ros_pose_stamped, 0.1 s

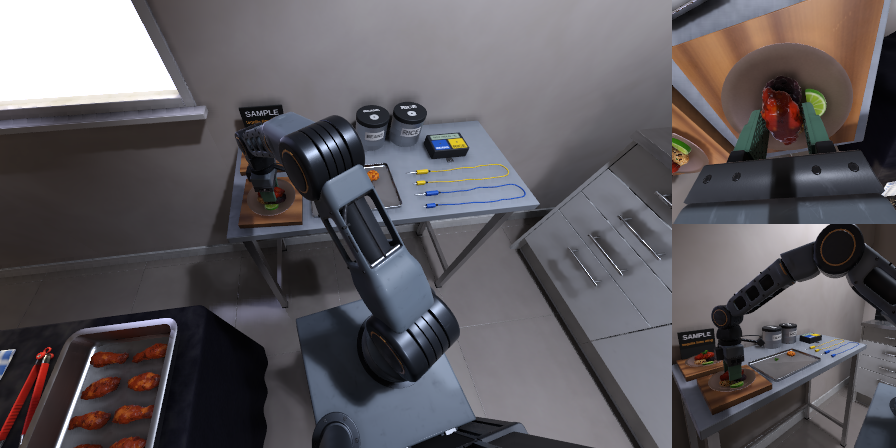R 568 193 52, 0 0 -100, -96 27 0, 43. Base. Camera 8 146 645, 54 -16 -83, -28 -96 0
pose: {position: {x: 0.5684, y: 0.1926, z: 0.0522}, orientation: {x: -0.602, y: 0.798, z: -0.001, w: 0.000}}
gripper: {position: 0.0433}
base: {forward: 0.0000, left: 0.0000, turn_left: 0.000}

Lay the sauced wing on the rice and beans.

pose: {position: {x: 0.5684, y: 0.1926, z: 0.0520}, orientation: {x: -0.602, y: 0.798, z: -0.001, w: 0.000}}
gripper: {position: 0.0504}
